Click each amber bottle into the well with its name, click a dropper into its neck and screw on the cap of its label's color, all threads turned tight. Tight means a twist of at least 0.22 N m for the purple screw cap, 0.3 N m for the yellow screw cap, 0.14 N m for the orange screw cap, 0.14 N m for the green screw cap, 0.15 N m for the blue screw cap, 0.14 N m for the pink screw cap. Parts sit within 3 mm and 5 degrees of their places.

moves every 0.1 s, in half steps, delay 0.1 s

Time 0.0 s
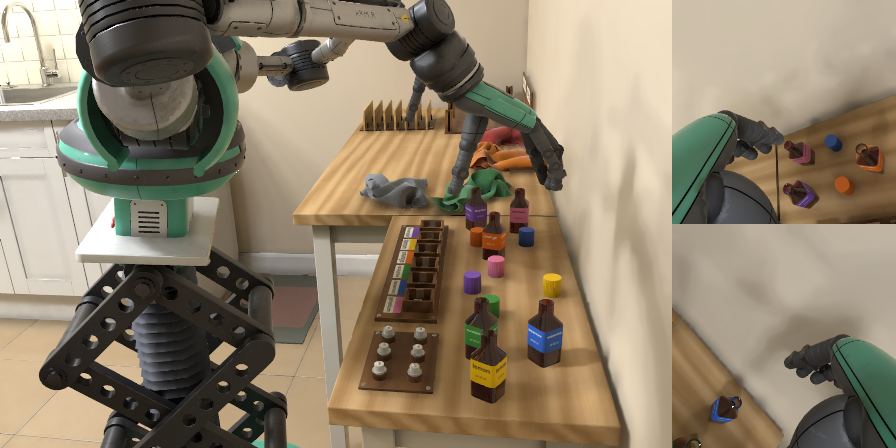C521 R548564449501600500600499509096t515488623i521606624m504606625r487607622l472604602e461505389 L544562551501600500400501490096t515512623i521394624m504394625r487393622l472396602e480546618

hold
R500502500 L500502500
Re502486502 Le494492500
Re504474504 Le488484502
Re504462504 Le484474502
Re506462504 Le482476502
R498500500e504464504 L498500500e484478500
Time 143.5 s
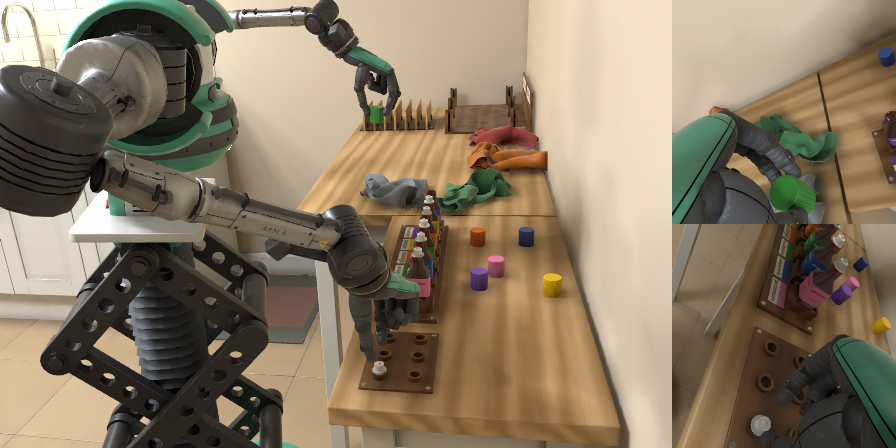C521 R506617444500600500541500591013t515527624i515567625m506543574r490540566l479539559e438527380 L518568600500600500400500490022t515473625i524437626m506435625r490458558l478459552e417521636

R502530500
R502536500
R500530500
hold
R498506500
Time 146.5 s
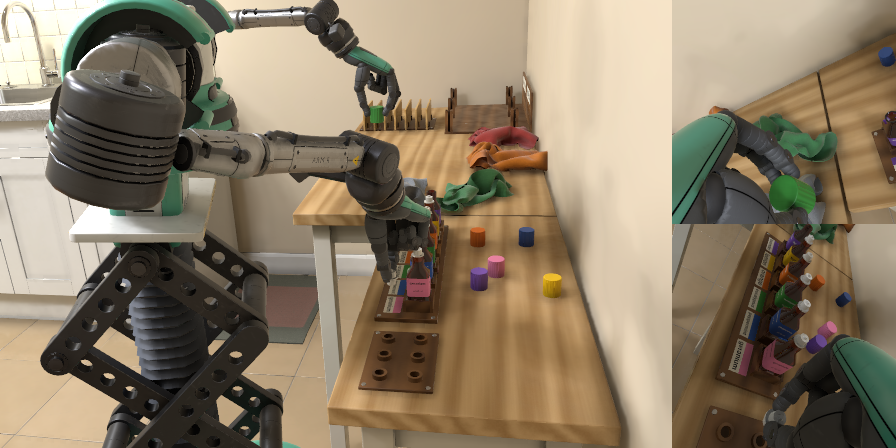C521 R514599469500600499541501591002t515535625i516559626m507545564r490541558l478541552e453528381 L518568600500600500400500490022t515473625i523437626m506435625r490458558l478459552e417521636

R535472627502500500500
R537476627
R535482629
R537486629e612498596
R537490631e602498608
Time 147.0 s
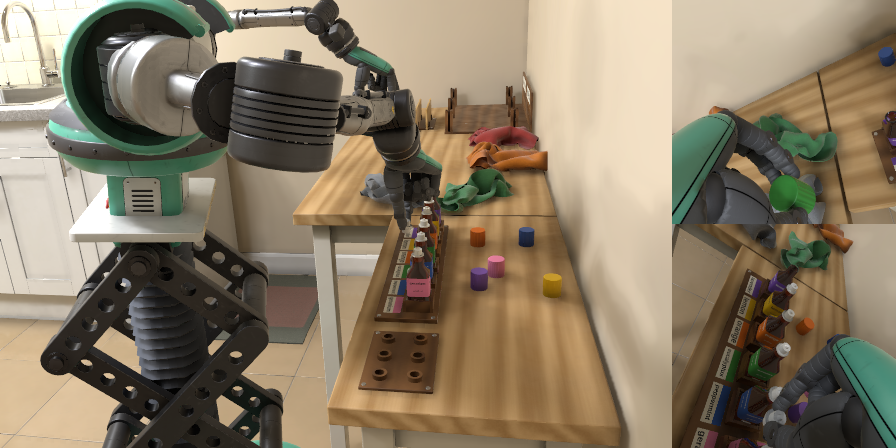C521 R523592501500600499541501591002t515535625i516559626m507545564r490541558l478541552e486528397 L518568600500600500400500490022t515473625i523437626m506435625r490458558l478459552e417520636

R537492631e588500614
R537494629e573506618
R537498629e559508621
R537502629502500500500e547510625 Le498506500
R537508627e535514625
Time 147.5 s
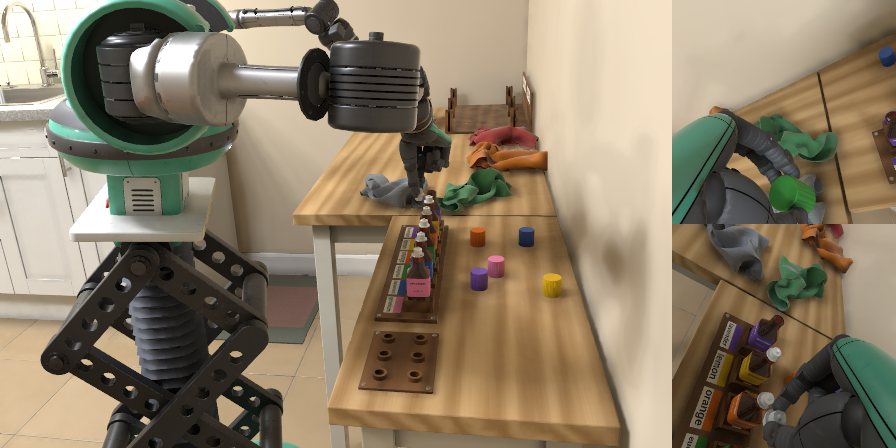C521 R532590534500600499541501591002t515535625i516559626m507545564r490541558l478541552e507529426 L518568600500600500400500490022t515473625i523437626m506435625r490458558l478459552e417520636

R539512625e523516626
R537514619e511518622
R532520603e500520606
R526526583
R519528556 Lt500492498i500506499
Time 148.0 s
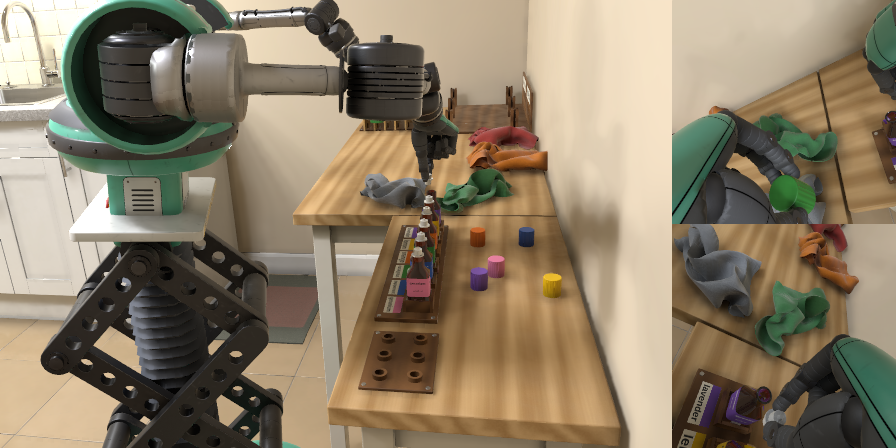C521 R540594563500600499541501591002t515535625i516559626m507545564r490541558l478541552e512532457 L518568600500600500400500490022t515473625i523437626m506435625r490458558l478459552e417521636

R513528534
R510520512
R504510502
hold
R500500498
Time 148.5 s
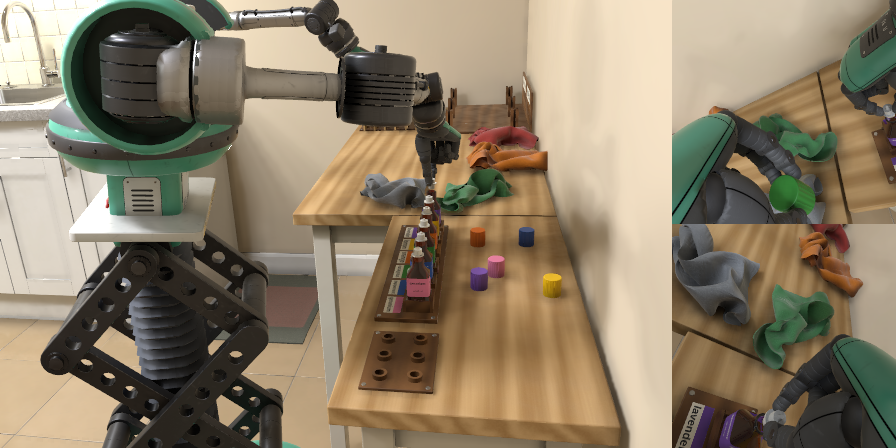C521 R542598570500600500541500591002t515535625i516559626m507545564r490541558l478541552e511536467 L518568600500600500400500490022t514473625i524437626m506435625r490458558l478459552e417521636

hold
hold
R500506500500502500500
R500512500
R500516500
R500514500
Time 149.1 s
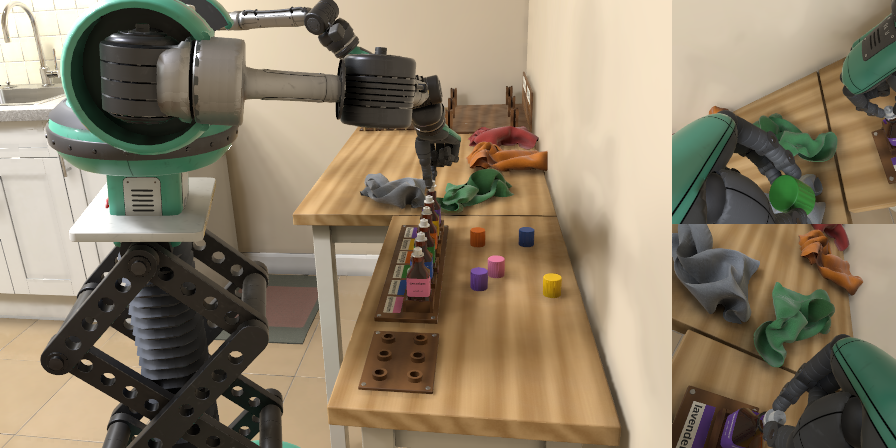C521 R542600570500600500542500591002t515535625i516559626m507545564r490541558l478541552e511537467 L518568600500600500400500490022t514473625i524437626m506435625r490458558l478459552e417521636

R500514500
R498516500 Lt502491498
R500516500
R500518500
hold
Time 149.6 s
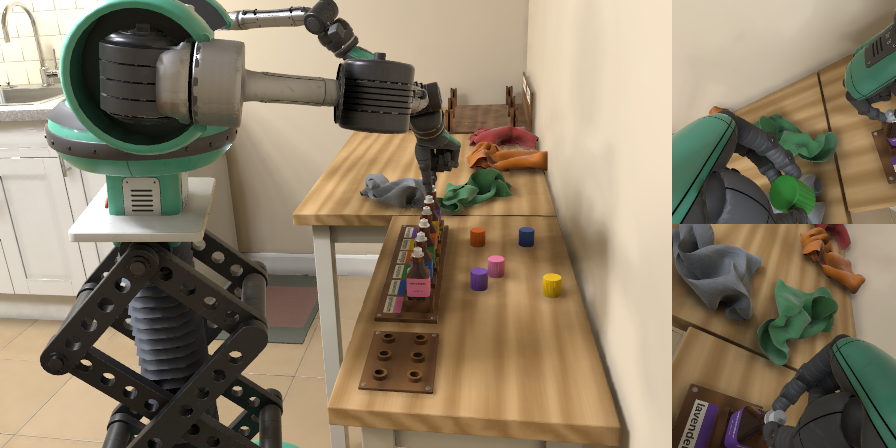C521 R542602570501600500542499591002t515535625i516558626m507545564r490541558l478541552e510538467 L517568599500600500400500490022t514473625i524437626m506435625r490458558l478459552e417521636

hold
R502504498
R500494498
R500494500
R500494500
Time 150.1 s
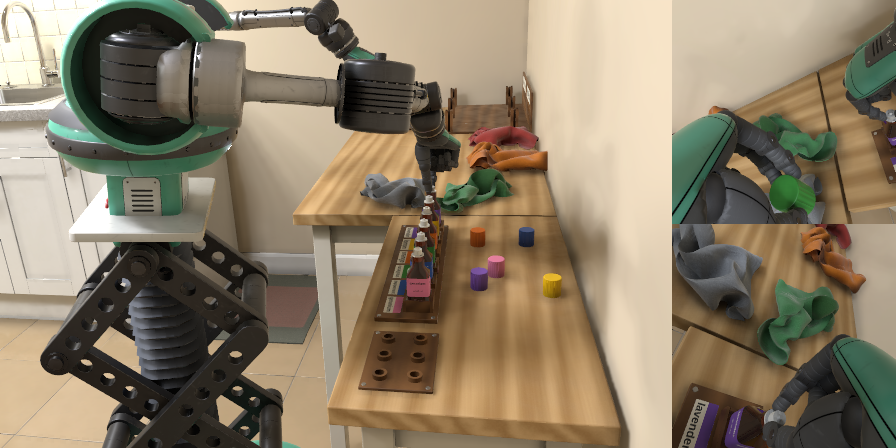C521 R542602570500600500542500591002t515535625i516558626m507545564r490541558l478541552e510538467 L518568600500600499400500490022t514473625i524437626m506435625r490458558l478459552e417521636

hold
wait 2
Rt500504499i500496499
Rt500501500i500501500
Rt500499500
Rt500499500i500502500
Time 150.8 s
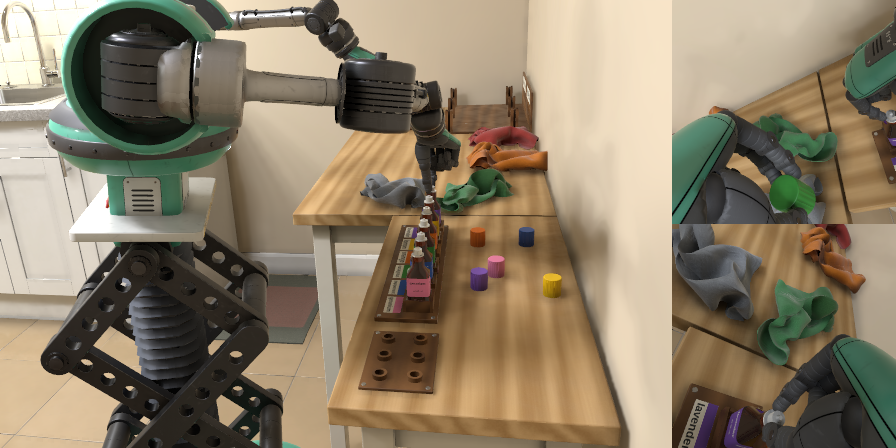C521 R542602570501600500542500591003t515534625i516559626m507545564r490541558l478541552e510538467 L518568600500600500400500490022t514473625i524437626m506435625r490458558l478459552e417521636

Rt500498500i500502500
Rt500497500i499503500
Rt500495499i499505499m500500502r500500502l500499502
Rt500496499r500499504l501498503
Ri500503500m500497505l500498506
Rt500499500m500499504
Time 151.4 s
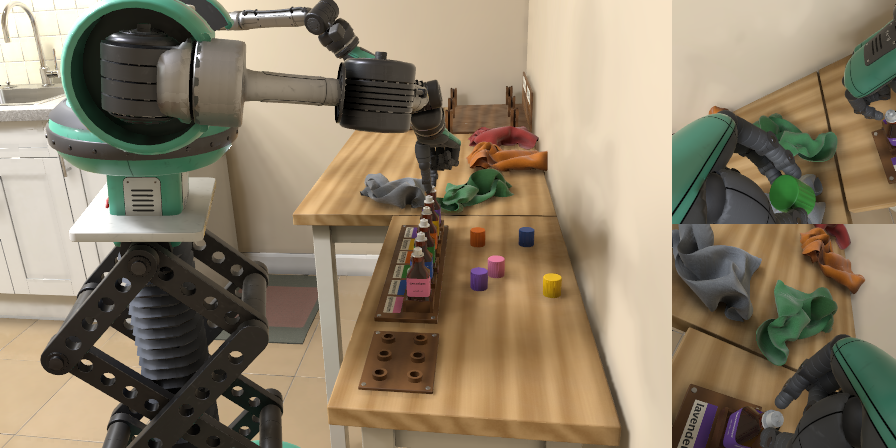C521 R542601570501600500542500591011t515529624i515564625m507545566r490541560l478540554e510538467 L518568600500600500400500490022t514473625i524437626m506435625r490458558l478459552e417521636

Rt500501500r500500502
Rt500501500m500500502r500500502l501500502
Rm500500502r500500502
Rr500500502
Rm499500502r500500502
R500496500m499500502r500500502 Lt503492499i499506498
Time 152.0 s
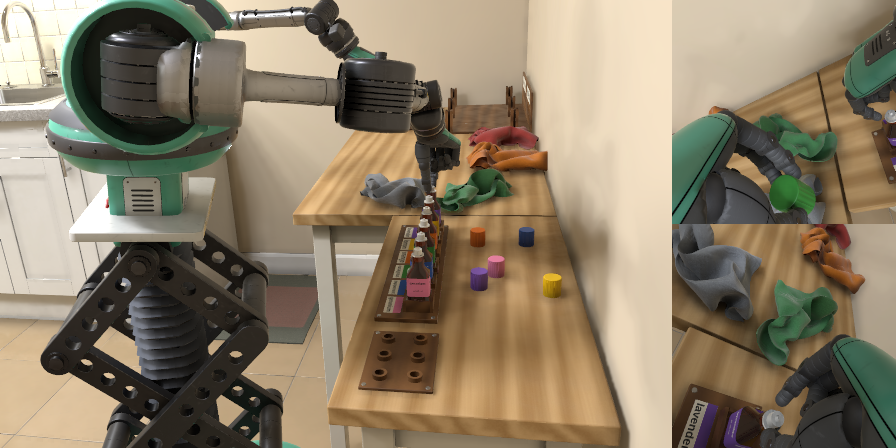C521 R542601570501600500542500591011t515529624i515566626m507543571r490540564l479539560e510538467 L518568600500600500400500490022t514473625i524437626m506435625r490458558l478459552e417521636

R500482500m500500502
R500462496m500501502e506476494 L500502498
R500442482500506500500e510462478 L502512490
R499428464500512502500e511454458 L504524478500498500500t500492498i499505498m500502499r499500501
R497426434500518502500 L507532456
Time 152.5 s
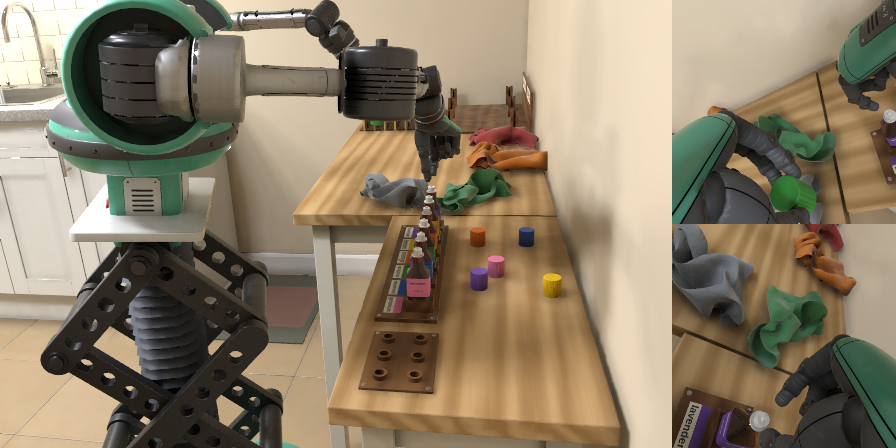C521 R542593568501600500544500590011t515529624i515566626m506543574r490540566l479539560e511534465 L518569599500600500400500490022t516474625i524437626m506436625r490458558l478459552e417521636

R494430406498522502500 L511534436500496500500l500500501
R494440384498524500500 L516536416500494500500i499505499
R493450376498526500500e487464382 L518538400500492500500
R491462370498528502500e478468382 L520538390502492500500
R491468370498530502500e470476389 L522536386502492498500
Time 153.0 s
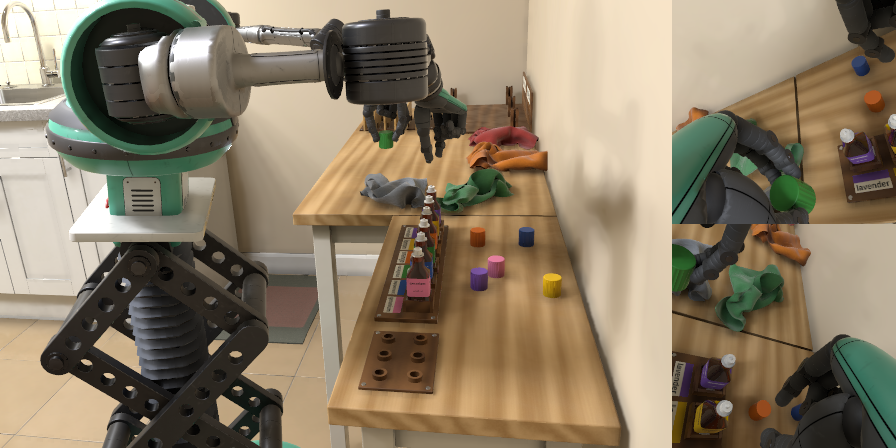C521 R540578543501600500561499579011t515529624i515566626m506544574r490540566l479539560e512524442 L522579580500600499401499485022t515474625i524437626m506436625r490458559l478459553e432527637

R491474368498530502500e460482389 L522534384500492498500
R491476366498532502500e450486391 L522534382500492500500
R491478366498532502500e440490393 L522532382500492500500
R491482366498532502500e432492401 L522530382502492500500
R491486366498532502500 L520528386500492500500
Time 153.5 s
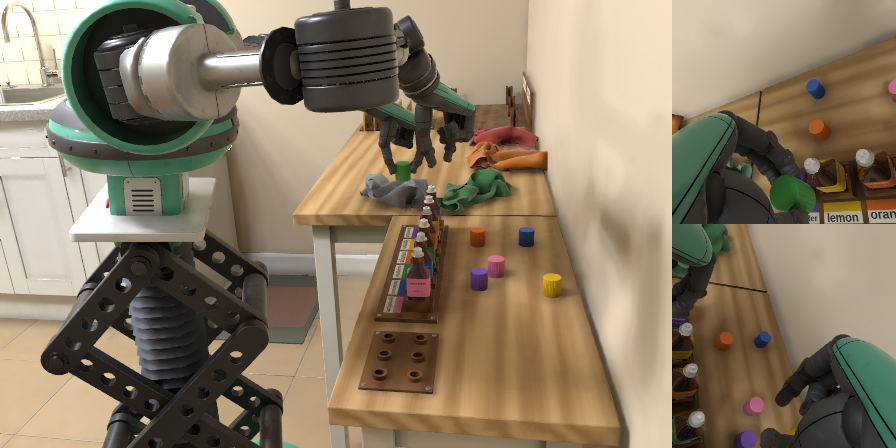C521 R538572510501600501580499560011t515529624i515565626m506544574r490540566l479539560e501520414 L527587551500600499402500478022t515474625i524437626m506436625r490458559l478459553e464541626

R491486366498532502500 L520524392500494500500
R491488366498532500500 L516522408500496498500e566528419
R491488366498530500500 L512518424500496498500e553518429
R491492364498530502500 L509514444e535512447
R491492364498530502500 L507508460500498500500
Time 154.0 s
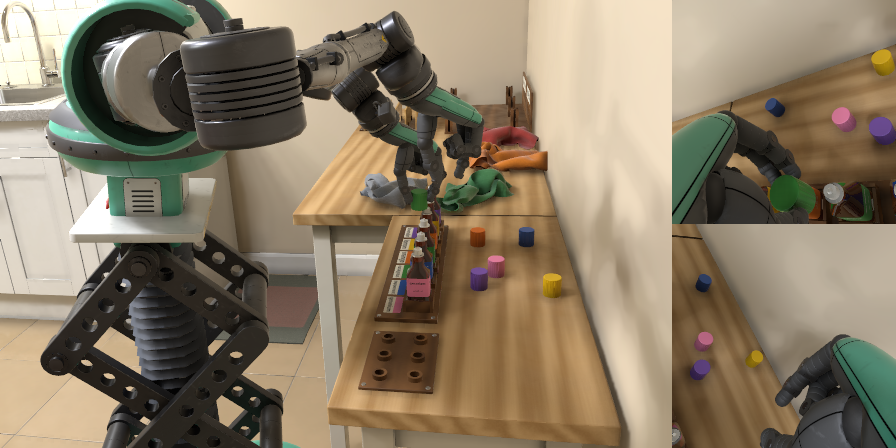C521 R536569477501600501593499536011t515529624i515565626m506544574r490540566l479539560e479521391 L532593527500600499404500473022t515474625i524437626m506436625r490458559l478459553e484549605

R493494366498528502500 L504504480
R491496370498526502500
R492496382498522500500 L500500500
R494496396498518500500
R494498418498514500500
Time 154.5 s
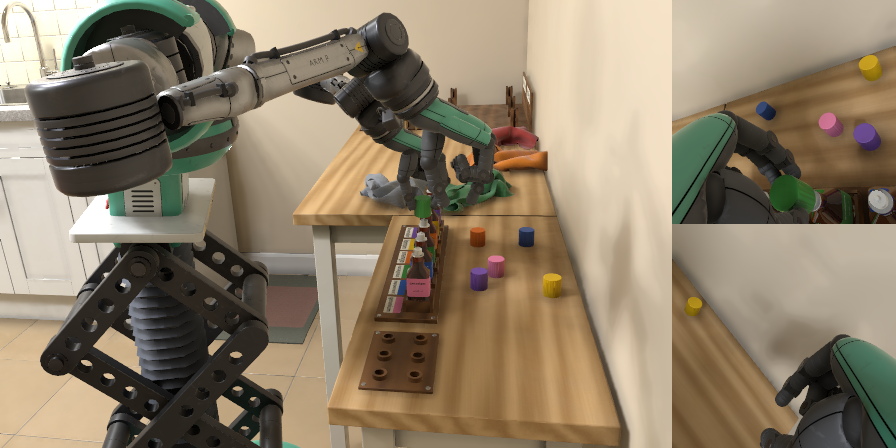C521 R534567446501600501599499515011t515529624i515565626m506544574r490540566l479539560e451525381 L532594523500600500404500473022t515474625i524437626m506436625r490458559l478459553e488551600

R497498440498510500500
R497500468
R500500488
hold
hold
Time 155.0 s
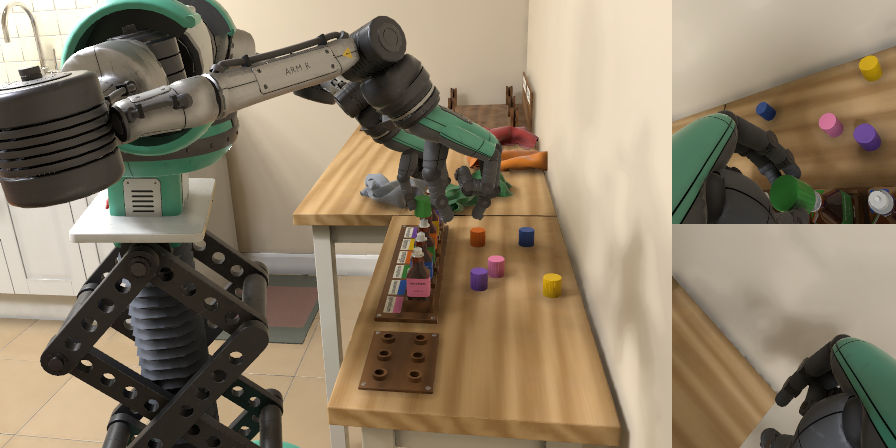C521 R533567435501600500600499509011t515529624i515565626m506544574r490540566l479539560e441527380 L532594523500600500404500473022t515474625i524437626m506436625r490458559l478459553e488551600

hold
L500510500t500494499m500501500
L502520498i499504499r500500501
L502528498l501501501
L500528498t500495499
L500526500r500501501l501501501
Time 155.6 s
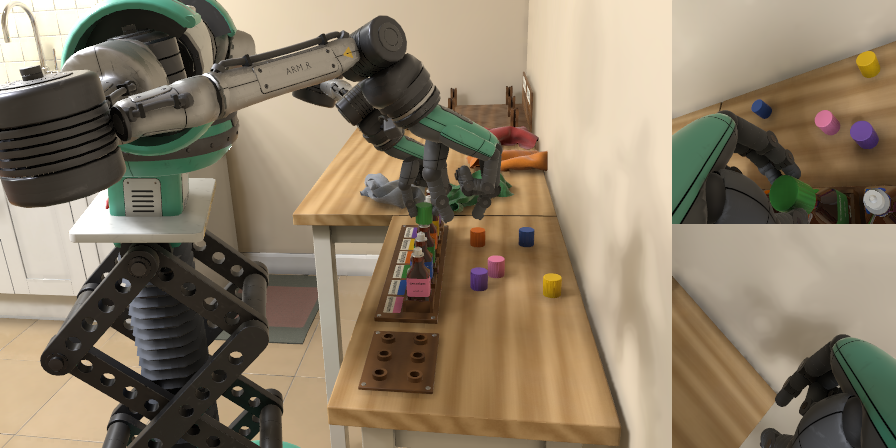C521 R533567435500600500600500509011t515529624i515565626m506544574r490540566l479539560e441527380 L533598523500600500404500473023t514474625i524437626m506435625r490458559l478460554e487552599

L500520500500502500500r500501501
L500510500500518500500t501495499l500500501
L498502500500536500500r500500501
L498500502500558500500e477474546
Re502504498 L500500500498572500500
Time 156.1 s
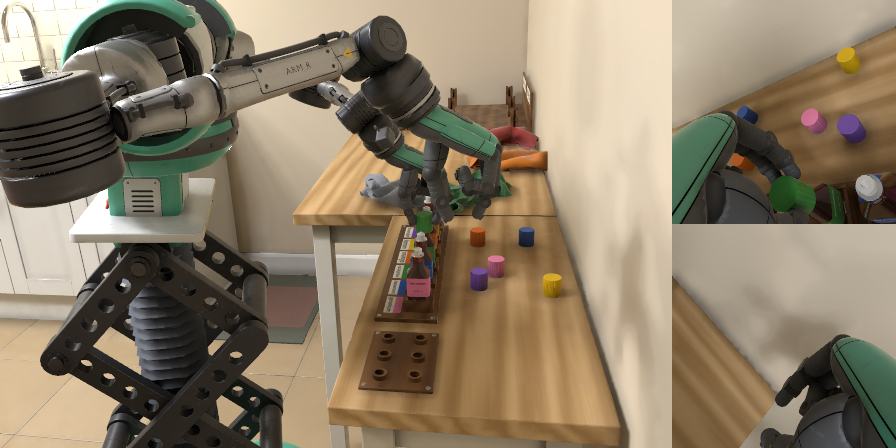C521 R533567435501600500600499509011t515529624i515565626m506544574r490540566l479539560e441527380 L533601523500600500401500488023t515474625i524437626m506435625r490459561l478460555e485553602

L500500500498580500500l501500501
L498500500498582500500e471470549
L498500500498584500500
L498500500498584500500
L498500500498584500500
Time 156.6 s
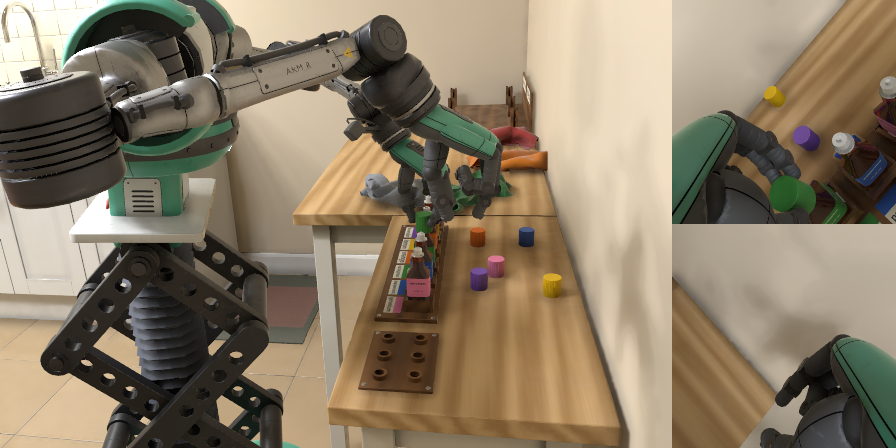C521 R533567435501600500600499509011t515529624i515565626m506544574r490540566l479539560e441527380 L533601522500600500416500555023t515474625i524437626m506436625r490459561l479460556e479545614

L498500500498584500500
L500500500498582500500
L500500500498582500500
L500500500498584500500
L500500500498584500500
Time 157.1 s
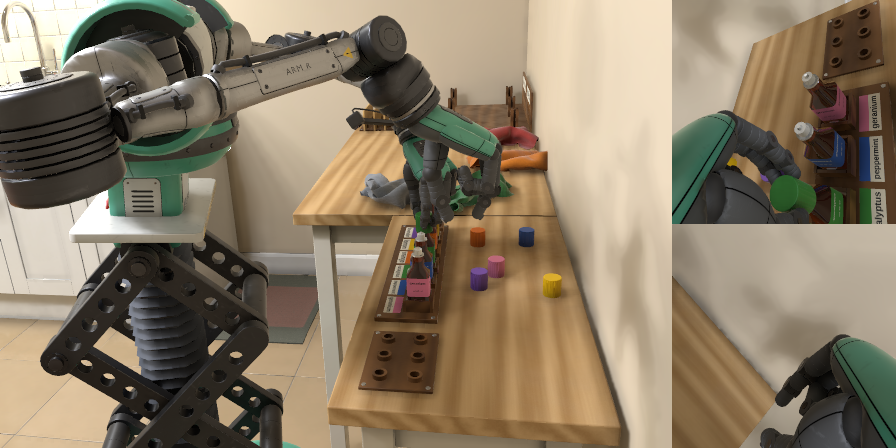C521 R533567435501600500600499509011t515529624i515565626m506544574r490540566l479539560e441527380 L532601522501600500473500596023t515474625i524437626m506436625r490459561l479460556e479541615

L500500500500584502500
L500500500500584502500t498495499
L500500500500584502500e541504441
L500500500500584500500
L500500500500584500500
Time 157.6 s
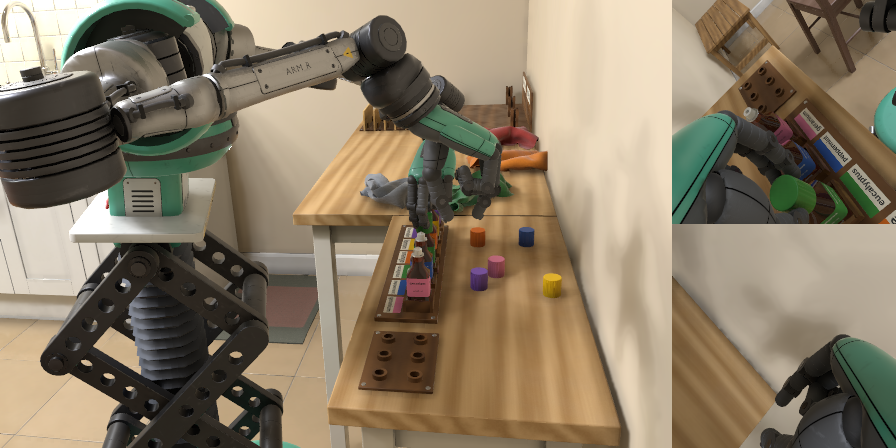C521 R533567435501600500600499509011t515529624i515565626m506544574r490540566l479539560e441527380 L532602523500600499543500591023t515474625i524437626m506436625r490459561l479460556e487544604

L500500500500580500500
L500500500502568500500
L500500500502554500500t499496499i500503499e525490451
L500500500502532502500t500499500i500501500m500501500
Lt500501500i500499500m500499500
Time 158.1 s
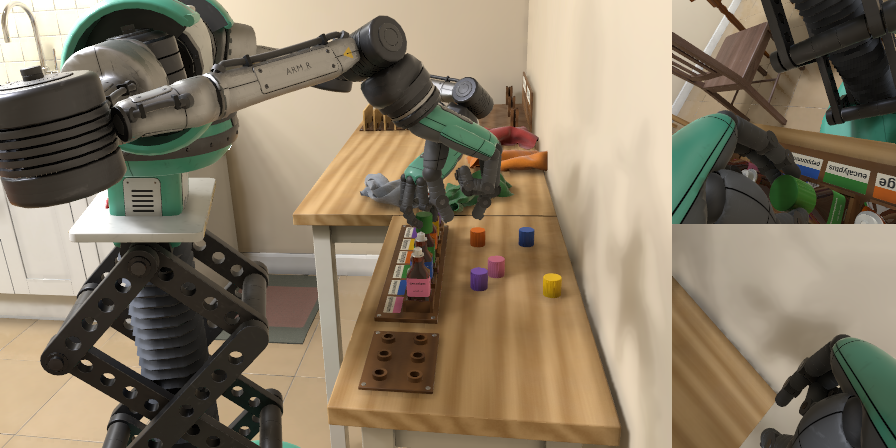C521 R533567435501600500600499509011t515529624i515565626m506544574r490540566l479539560e441527380 L532602523501600499585500553023t515474625i524437626m506436625r490459561l479460556e495544590

L500498500502504500500t500501500i500499500m500498500
Lt499502500i500498500m500497500
Lt500503500i500498500m500497500
Lt500505500i499493500m500495500r500500501
Li499492500m500494500r500500502l500500502
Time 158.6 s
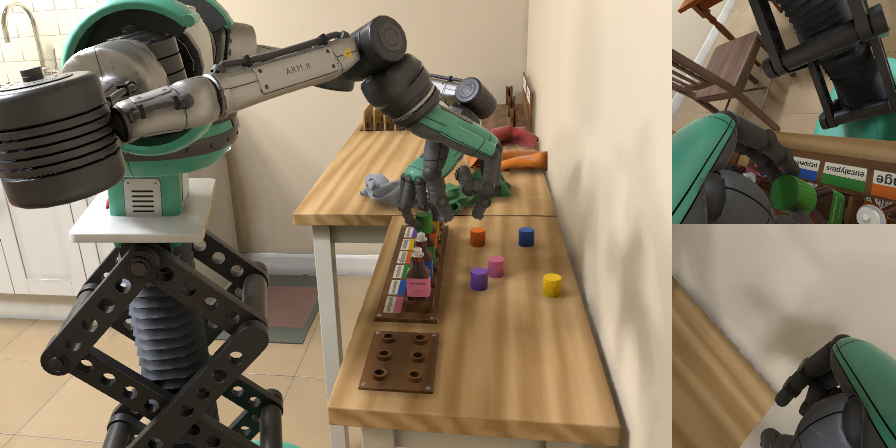C521 R533567435501600500600499509011t515529624i515565626m506544574r490540566l479539560e441527380 L532602523500600500587500550029t515477625i524434626m506432626r490459561l479460556e496543588

Lt500502500
Li500498499r500500502
L500500500500496500500r500500502l500500502
L500500500500480500500
L500500500500458500500
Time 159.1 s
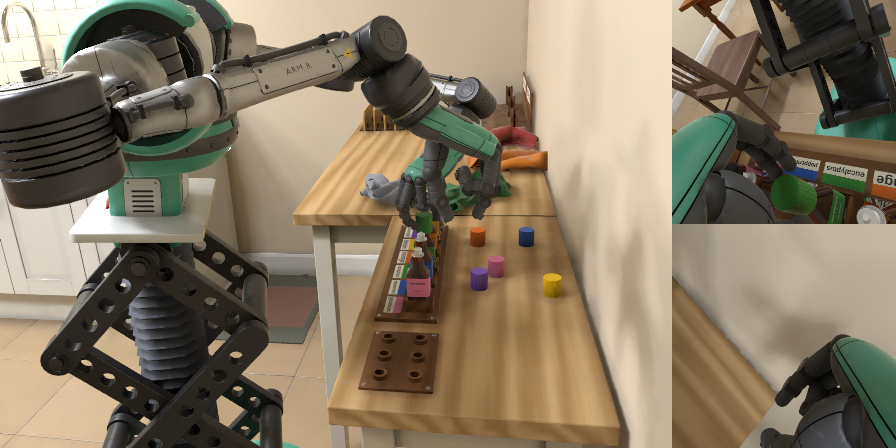C521 R533567435501600500600500509011t515529624i515565626m506544574r490540566l479539560e441527380 L532602522500600500586500551038t515480625i523427625m506427626r490459564l478460559e496543588

L500498502500434500500r500501501l501501501
L500498502500416500500e464500573
L500496504500402500500
L500496502500394500500
L498498502498390500500
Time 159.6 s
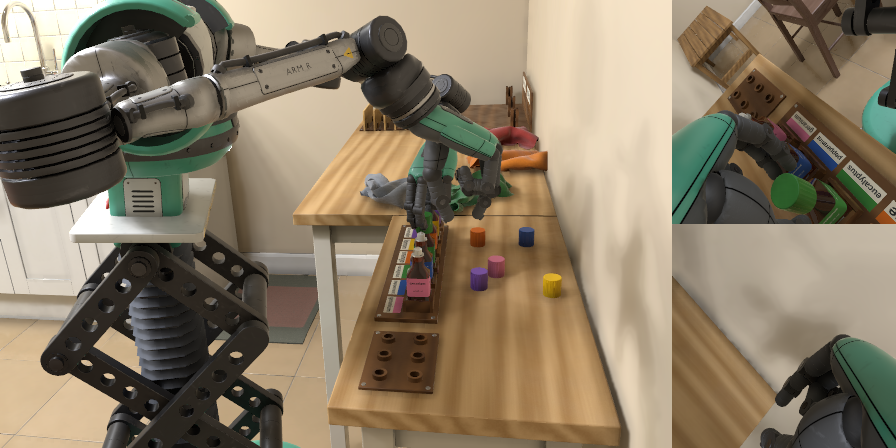C521 R533567435500600500600500509011t515529624i515565626m506544574r490540566l479539560e441527380 L532601523500600501536499593038t515480625i523427625m506427626r490460566l479461560e489544602

L498500500498392500500e455474561
L498498500498398500500
L498498498498404500500e469502531
L496500496500406498500e466552515
L498500498502400498500e476570497
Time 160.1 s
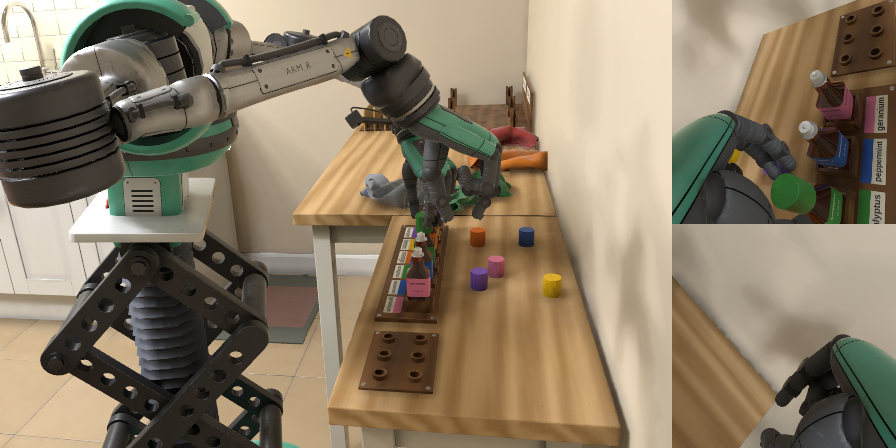C521 R533567435500600500600500509011t515529624i515565626m506544574r490540566l479539560e441527380 L532601523499600500451500587038t515480625i523427625m506427626r490460566l479461560e479540615

L502498500502394498500
L504500500502390498500
L504500498502392498500t500493500i500504500m500506500
L502502498502398498500
L502502500502412500500i500504500
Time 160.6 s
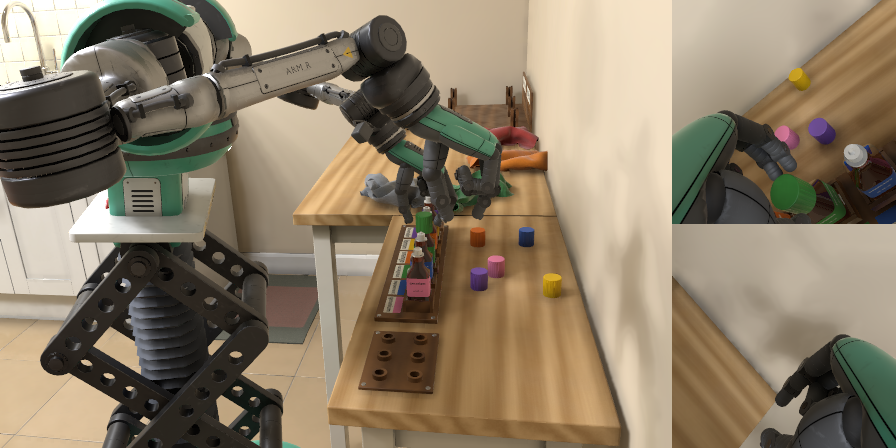C521 R533567435501600500600499509011t515529624i515565626m506544574r490540566l479539560e441527380 L532601523500600499401500516032t515477625i523429625m506429626r490460566l479461560e478554610

L500502500502430500500t500494499i500505500m500506499e529524441
L500502500504454500500t500499499m500506499
L500502500i500505500m500505500
Li500505500m500499500
Lt501500500i500505500m500499500
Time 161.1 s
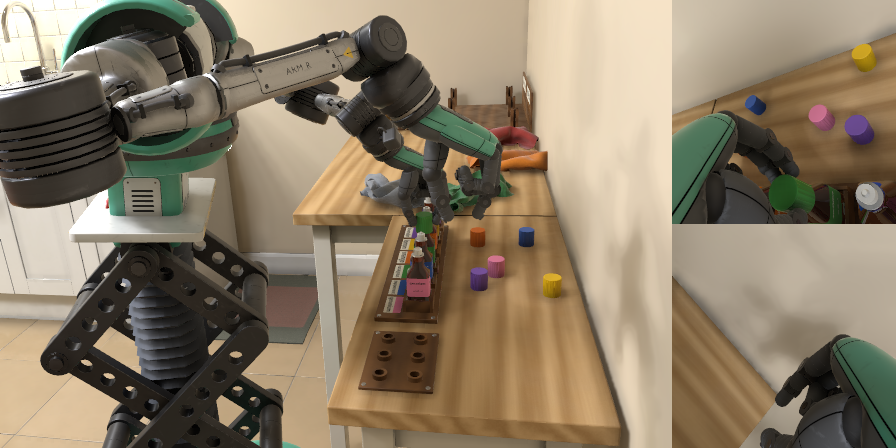C521 R533567435501600500600499509011t515529624i515565626m506544574r490540566l479539560e441527380 L533602523500600499404500473024t514474624i523435625m506435626r490460566l479461560e483560599

L498500500500502500500t501497500i500500499m500502499l500500499
Li500500499r500500499l500499498
L500500500500512500500r500500498
L500500500500528500500
L500500500500546500500l500500499
L500500500500564500500
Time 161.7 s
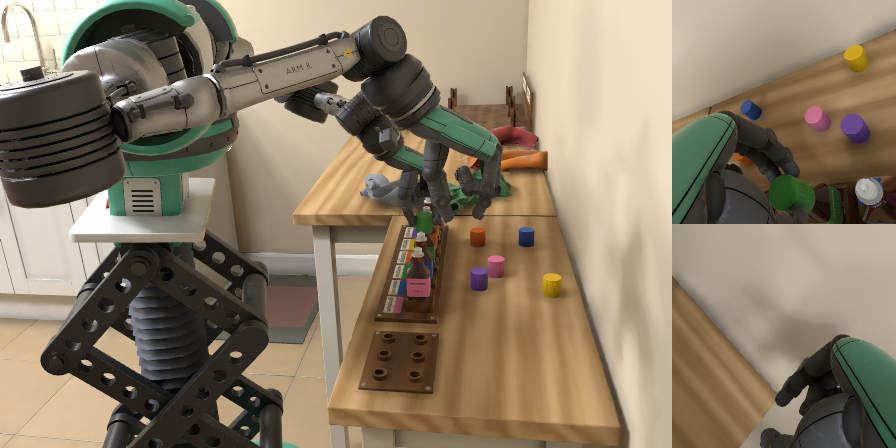C521 R533567435500600500600500509011t515529624i515565626m506544574r490540566l479539560e441527380 L533602523500600500402500482024t515474625i524435625m506435625r490460564l479460558e482559601

L500500500500576500500
L498500500498582500500e473464553
L498502500498582500500
L500502500498582500500
L500502500498582500500
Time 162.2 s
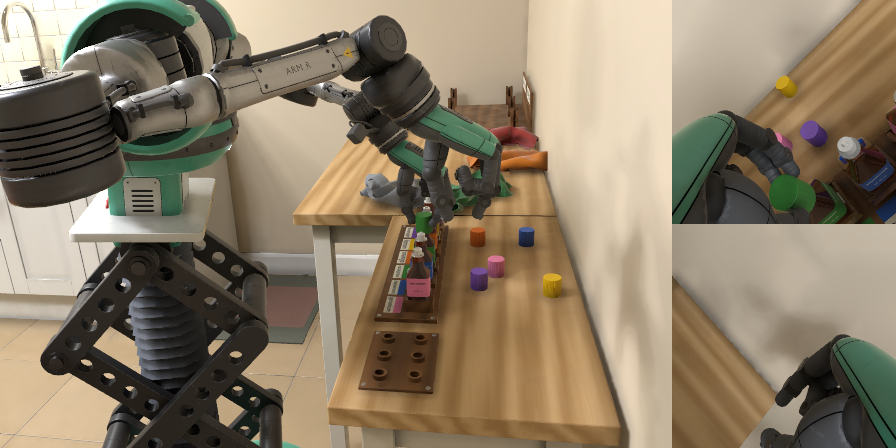C521 R533567435501600500600499509011t515529624i515565626m506544574r490540566l479539560e441527380 L532602523500600501410500543023t515474625i524435625m506435625r490460564l478461558e477552612

L498500500498584500500
L498500500498584500500
L500500500498582500500
L500500500498582500500
L500500500500584500500
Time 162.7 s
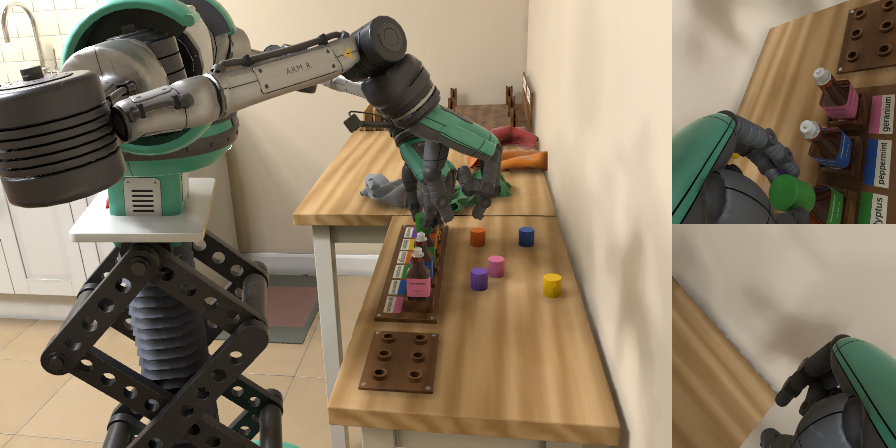C521 R533567435501600500600500509011t515529624i515565626m506544574r490540566l479539560e441527380 L532602523500600500460500592023t516474625i524435625m506436625r490460564l478461558e477547615

L498500500500584500500
L498500500500584500500
L500502500500584500500
L500500500500584500500e545498439
L500500500500582500500
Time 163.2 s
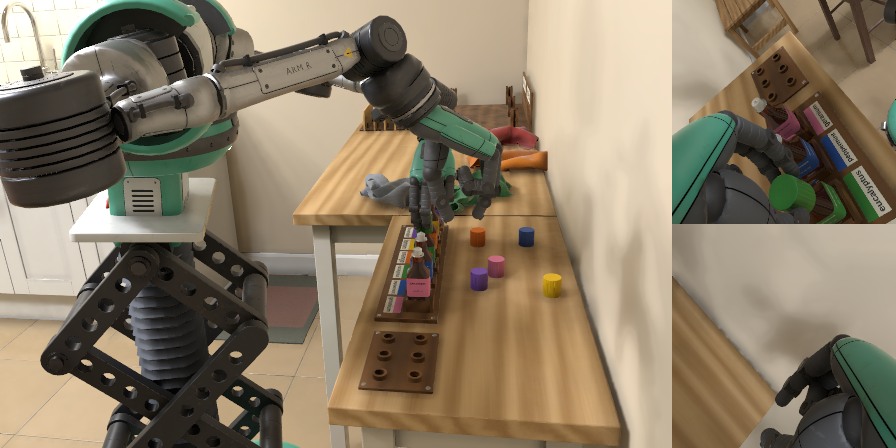C521 R533567435501600500600499509011t515529624i515565626m506544574r490540566l479539560e441527380 L532602523500600500530500595023t516474625i524435625m506436625r490460564l478461558e485549605

L500500500500582500500
L500500500500574500500
L500500500500560500500
L500500500502540500500t499499500m500501500
L500500500502520500500t499500500i500499500m500499500
